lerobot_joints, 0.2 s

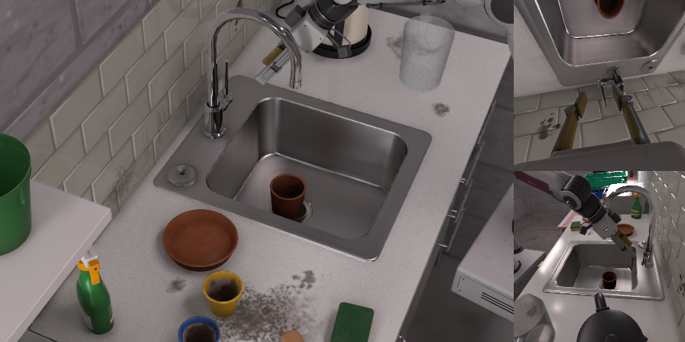R joints -1 26 89 26 35 -35, 691 81 1064, 52 26 -81, -34 94 9, 57. Camera -102 1331 2241, 38 -59 -71, -83 -56 2
{"j1.pos": -0.9, "j2.pos": 25.5, "j3.pos": 89.2, "j4.pos": 26.3, "j5.pos": 35.1, "j6.pos": -35.0, "grip.pos": 39}

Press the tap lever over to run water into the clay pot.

{"j1.pos": -3.0, "j2.pos": 32.6, "j3.pos": 72.2, "j4.pos": 19.9, "j5.pos": 42.8, "j6.pos": -25.8, "grip.pos": 19}
